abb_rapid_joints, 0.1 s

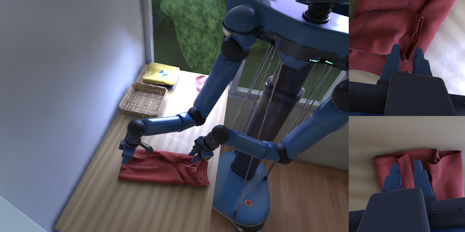R joints 22 18 95 -5 -95 34, 554 -430 64, 25 -19 -95, -83 -55 -11, 24. L joints -54 9 109 3 -94 17, 357 -181 83, 20 -36 -91, -63 -76 16, 24. Torso joints 638. Base. Camera 887 84 1036, -53 -39 -75, -61 79 3
T_ROB_R: MoveAbsJ [22.3,17.6,95.2,-4.7,-95.0,34.2], vmax, fine, tool0;
T_ROB_R: g_MoveTo 23.6;
T_ROB_L: MoveAbsJ [-53.8,9.1,108.9,2.9,-93.7,16.7], vmax, fine, tool0;
T_ROB_L: g_MoveTo 24.1;
Set_torso [637.8];
Set_base [0.0,0.0,0.0];

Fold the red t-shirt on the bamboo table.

T_ROB_R: MoveAbsJ [21.9,18.2,97.1,-4.9,-97.8,34.3], vmax, fine, tool0;
T_ROB_L: MoveAbsJ [-53.4,9.8,110.1,3.1,-95.6,16.5], vmax, fine, tool0;
T_ROB_L: g_MoveTo 24.7;
Set_base [0.0,-0.1,0.0];
